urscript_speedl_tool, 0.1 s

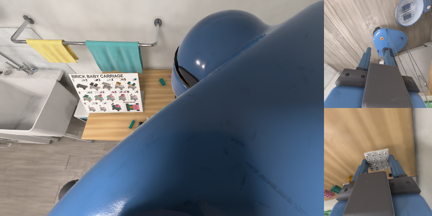R 217 768 626, 1 100 0, 29 -1 96, 63. L -328 734 -107, 0 100 0, 60 0 80, 40. Base. Head -53 66. Camera 825, 0 91 41, 100 0 0

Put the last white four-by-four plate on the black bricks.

speedl(in_tool([0.164, -0.235, -0.028, 0.05, 0.05, -0.17]), a=5) # right
rq_move(111) # right
speedl(in_tool([0.000, 0.000, 0.000, 0.00, 0.00, 0.00]), a=5) # left
rq_move(145) # left
set_base([0.000, 0.000, 0.00])
set_head([0.00, 0.00])
